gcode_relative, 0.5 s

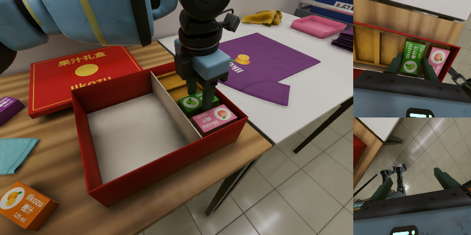R 335 -356 241, 0 0 -100, 0 -100 0, 110. L 509 -33 89, 5 -9 -99, -86 -51 0, 52. Base. Head 3 49. Camera 225 4 339, 66 3 -75, 5 -100 0

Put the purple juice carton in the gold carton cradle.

T2 G91 G1 X-0.4 Y0.3 Z27.8
